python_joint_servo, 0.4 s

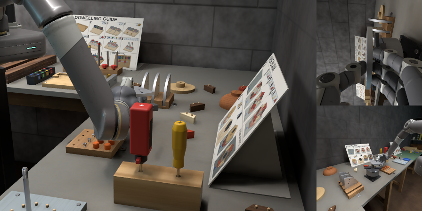R joints 15 73 16 81 6 115 -8, 509 201 128, -53 85 -6, 3 -6 -100, 4, tips 0 -14 175, 30 12 178, 0 13 178, -30 13 177. Torso joints 786. Camera 1241 -630 478, -57 76 -33, 80 61 3
arm.servo_j([0.255, 1.276, 0.283, 1.413, 0.113, 2.005, -0.145])
arm.gripper.move(0.004)
arm.move_thumb(0.000, -0.014, 0.175)
arm.move_index(0.030, 0.012, 0.178)
arm.move_middle(0.000, 0.013, 0.178)
arm.move_ring(-0.030, 0.013, 0.177)
torso.move(0.786)

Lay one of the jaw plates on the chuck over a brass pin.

arm.servo_j([0.247, 1.293, 0.274, 1.401, 0.116, 1.994, -0.138])
arm.gripper.move(0.000)
arm.move_thumb(0.000, 0.009, 0.163)
arm.move_index(0.030, 0.000, 0.173)
arm.move_middle(0.000, -0.001, 0.173)
arm.move_ring(-0.030, 0.002, 0.173)
